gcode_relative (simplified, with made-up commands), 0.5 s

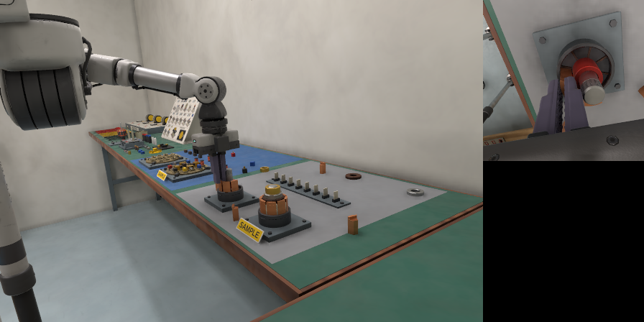R 586 127 73, 0 1 -100, 100 0 0, 5. Base. Camera 240 -616 305, 47 85 -23, 86 -50 -8

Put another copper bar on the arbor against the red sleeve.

G91 G1 X1.0 Y0.7 Z17.1 A0.1 B-0.1 C0.0 S20.0
